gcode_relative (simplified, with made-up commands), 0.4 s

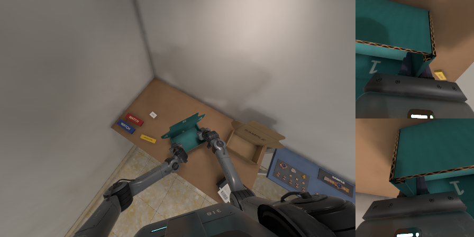R 418 -244 23, 44 11 -89, -25 97 -1, 14. L 358 -22 30, 45 11 -89, -25 97 0, 20. Base. Camera 215 -14 968, 35 -9 -93, -24 -97 0

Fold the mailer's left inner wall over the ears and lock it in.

T1 G91 G1 X0.0 Y0.0 Z0.0 A0.0 B0.0 C0.0 S12.4
T2 G91 G1 X-0.2 Y0.5 Z-2.2 A0.0 B0.0 C0.0 S9.9
